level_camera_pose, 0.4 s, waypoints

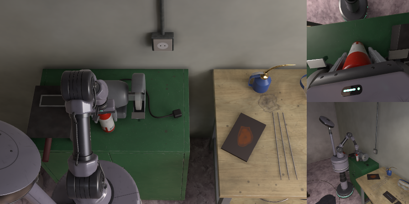R -282 1670 805, 0 100 0, -100 0 -8, 78. Camera 1763, -3 88 47, 100 4 0
R429918451500600500400500492078

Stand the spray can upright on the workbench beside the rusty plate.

R429921451500600500400500492077
